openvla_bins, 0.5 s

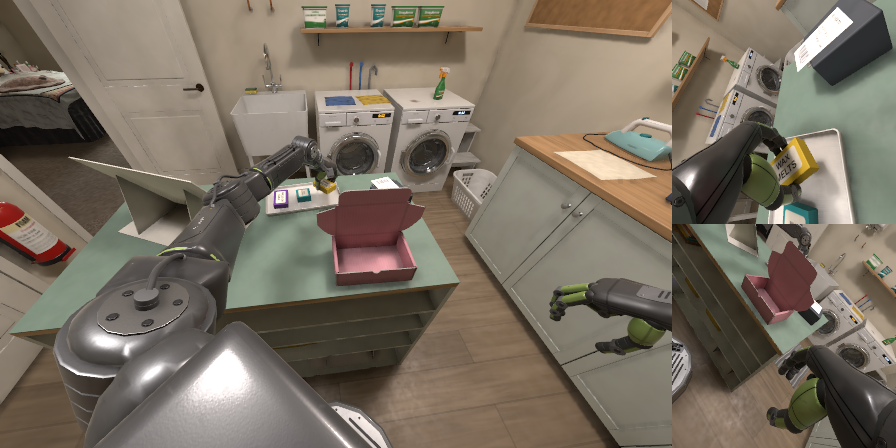R 424 181 387, 1 73 69, -51 -59 63, 49, tips 15 15 125, 24 79 125, 6 79 125, -10 40 66, -22 39 59. L -44 -156 871, -18 56 81, -71 49 -50, 45, tips 15 -15 124, 24 -74 125, 6 -74 125, -10 -42 56, -22 -42 51. Base. Head 37 44. Camera 1417, 0 -72 -70

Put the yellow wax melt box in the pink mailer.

128 128 128 128 128 128 132 128 128 128 128 128 128 128 128 128 128 128 128 128 128 128 128 124 124 128 128 128 79 128 128 128 128 128 128 128 128 128 128 128 128 128 128 128 128 128 128 128 128
